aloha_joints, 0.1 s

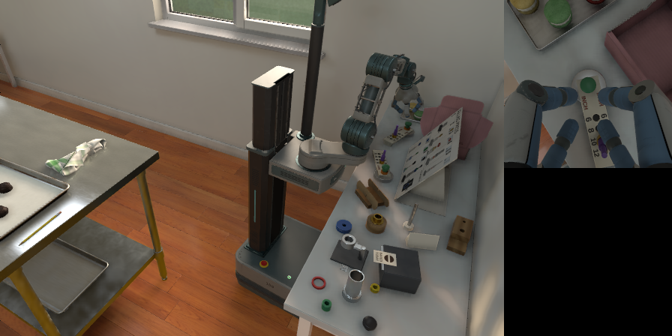R joints -25 -59 14 101 10 41 151, 305 540 152, 17 39 -91, 30 -90 -33, 42, tips 0 -30 157, 30 0 157, 0 31 157, -31 0 158. Torso joints 540. Base. Camera 542 -1236 1017, -43 67 -61, 84 55 0
[-0.440, -1.032, 0.243, 1.765, 0.176, 0.707, 2.630, 0.26, 0.000, -0.030, 0.157, 0.030, 0.000, 0.157, 0.000, 0.031, 0.157, -0.031, 0.000, 0.158, 0.540, 0.000, 0.000, 0.000]

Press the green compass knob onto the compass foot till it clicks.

done
